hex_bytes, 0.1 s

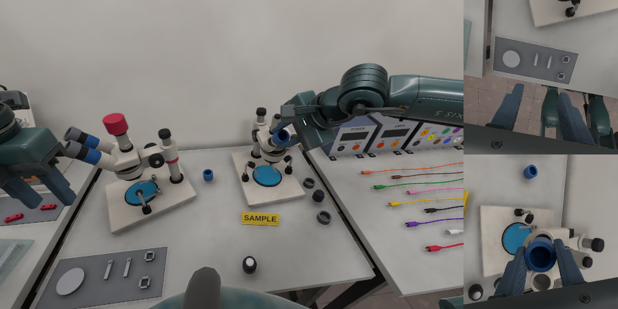R 123 286 397, -37 78 50, -38 -62 68, 34. L -295 261 194, 1 100 0, 100 -1 9, 44. Base. Camera 1303, 0 65 76, 100 0 0

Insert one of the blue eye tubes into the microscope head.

8088078027F77F3808FF98008008008008008009A3800800800
